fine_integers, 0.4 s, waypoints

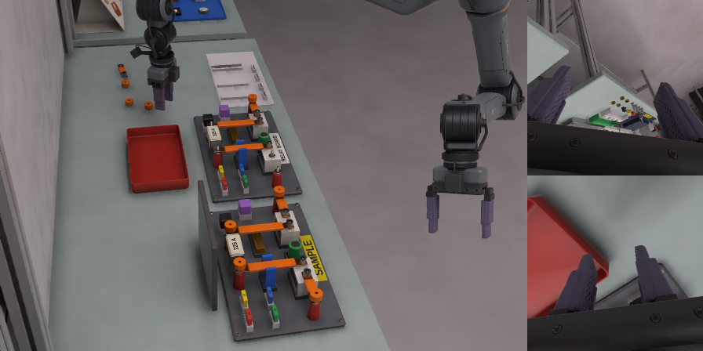R 382 -438 93, 0 0 -100, -88 -48 0, 44. L 363 505 237, 31 41 -86, -26 90 34, 94. Base. Camera 1332 897 1098, -57 -55 -61, -72 69 5
38201,-43825,9318,-27017,15982,-10,4440,36316,50534,23696,-2812,27031,5545,9400,0,0,0

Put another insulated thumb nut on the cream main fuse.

38799,-53923,6744,-30392,7985,-39,4440,36315,50544,23695,-2814,27032,5555,9400,9,7,0
